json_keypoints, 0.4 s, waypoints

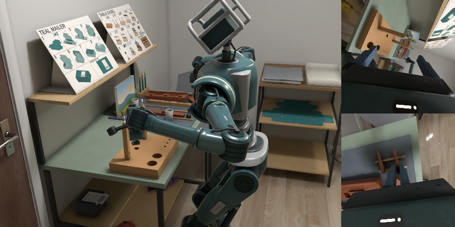R 290 -649 64, 1 -29 -96, -100 -2 -1, 11. L 309 356 273, 44 -75 -49, 24 -43 87, 110. Base. Camera -198 1459 835, 28 -87 -39, -95 -30 -3
{"right": {"points": [288.8, -614.0, 178.5, 305.6, -648.5, 63.8, 274.9, -648.9, 63.5]}, "left": {"points": [255.9, 446.0, 332.2, 324.7, 328.2, 329.5, 293.6, 384.3, 216.5]}, "base": [0.0, 0.0, 0.000]}

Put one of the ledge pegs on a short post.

{"right": {"points": [343.9, -489.5, 211.8, 367.1, -511.7, 95.8, 347.8, -517.1, 94.7]}, "left": {"points": [255.9, 446.6, 331.9, 324.7, 328.7, 329.3, 293.7, 384.9, 216.2]}}
